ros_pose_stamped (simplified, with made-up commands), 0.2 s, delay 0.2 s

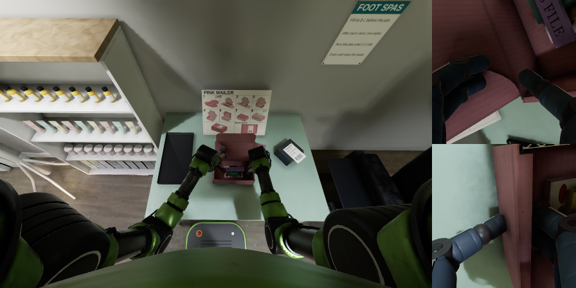R 447 -217 36, 1 21 -98, 2 98 21, 1, tips 0 -4 139, 12 14 147, -12 14 146. L 491 -30 131, 54 -46 -71, -54 46 -71, 29, tips 0 23 145, 12 -22 147, -12 -25 147. Base. Head 0 60. Camera 94 0 976, 50 0 -87, 0 -100 0
right_pose: {position: {x: 0.4466, y: -0.2167, z: 0.0364}, orientation: {x: 0.009, y: 0.994, z: 0.108, w: 0.006}}
right_gripper: {position: 0.0012}
right_thumb: {thumb_x: 0.0000, thumb_y: -0.0040, thumb_z: 0.1387}
right_index: {index_x: 0.0115, index_y: 0.0143, index_z: 0.1466}
right_middle: {middle_x: -0.0115, middle_y: 0.0144, middle_z: 0.1461}
left_pose: {position: {x: 0.4907, y: -0.0303, z: 0.1311}, orientation: {x: -0.386, y: 0.839, z: -0.347, w: 0.162}}
left_gripper: {position: 0.0294}
left_thumb: {thumb_x: 0.0000, thumb_y: 0.0229, thumb_z: 0.1450}
left_index: {index_x: 0.0115, index_y: -0.0222, index_z: 0.1468}
left_middle: {middle_x: -0.0115, middle_y: -0.0250, middle_z: 0.1466}
base: {forward: 0.0000, left: 0.0000, turn_left: 0.000}
head: {pan: 0.001, tilt: 1.047}

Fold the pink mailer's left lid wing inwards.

right_pose: {position: {x: 0.4444, y: -0.2137, z: 0.0216}, orientation: {x: 0.010, y: 0.994, z: 0.104, w: 0.001}}
right_gripper: {position: 0.0000}
right_thumb: {thumb_x: 0.0000, thumb_y: 0.0173, thumb_z: 0.1280}
right_index: {index_x: 0.0115, index_y: -0.0135, index_z: 0.1337}
right_middle: {middle_x: -0.0115, middle_y: -0.0115, middle_z: 0.1344}
left_pose: {position: {x: 0.4701, y: 0.0049, z: 0.1274}, orientation: {x: -0.206, y: 0.901, z: -0.372, w: 0.087}}
left_gripper: {position: 0.0292}
left_thumb: {thumb_x: 0.0000, thumb_y: 0.0231, thumb_z: 0.1450}
left_index: {index_x: 0.0115, index_y: -0.0227, index_z: 0.1466}
left_middle: {middle_x: -0.0115, middle_y: -0.0243, middle_z: 0.1478}
base: {forward: 0.0001, left: 0.0001, turn_left: 0.000}
